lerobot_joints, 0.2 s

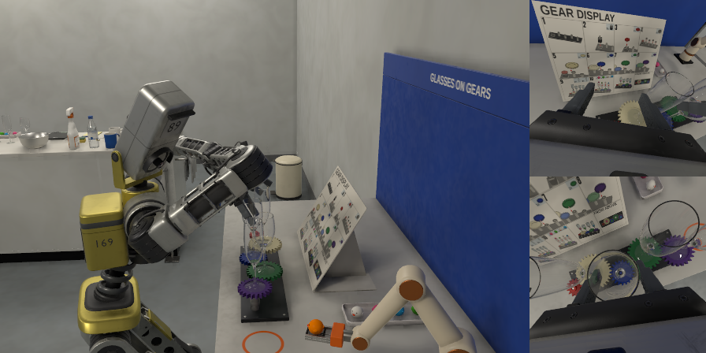R joints 127 14 -96 118 -81 95 125, 356 -38 214, 45 -22 -87, -42 -91 1, 62. L joints 118 69 -102 135 -111 42 44, 443 129 242, 69 -53 -50, -61 -79 0, 79. Torso joints 338. Base. Camera 5 -1307 769, 28 91 -31, 95 -30 -2
{"right_j1.pos": 126.6, "right_j2.pos": 14.2, "right_j3.pos": -95.5, "right_j4.pos": 118.2, "right_j5.pos": -81.0, "right_j6.pos": 95.2, "right_j7.pos": 125.0, "right_grip.pos": 56, "left_j1.pos": 117.8, "left_j2.pos": 68.8, "left_j3.pos": -102.3, "left_j4.pos": 135.0, "left_j5.pos": -110.8, "left_j6.pos": 42.2, "left_j7.pos": 44.3, "left_grip.pos": 72, "t1.pos": 338.4, "forward.pos": 0.0, "left.pos": 0.0, "turn_left.pos": 0.0}

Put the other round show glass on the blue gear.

{"right_j1.pos": 126.2, "right_j2.pos": 14.1, "right_j3.pos": -95.9, "right_j4.pos": 118.6, "right_j5.pos": -81.5, "right_j6.pos": 94.9, "right_j7.pos": 125.5, "right_grip.pos": 54, "left_j1.pos": 117.8, "left_j2.pos": 68.8, "left_j3.pos": -102.3, "left_j4.pos": 135.0, "left_j5.pos": -110.8, "left_j6.pos": 42.2, "left_j7.pos": 44.3, "left_grip.pos": 72, "t1.pos": 338.4, "forward.pos": -0.2, "left.pos": -0.1, "turn_left.pos": 0.0}
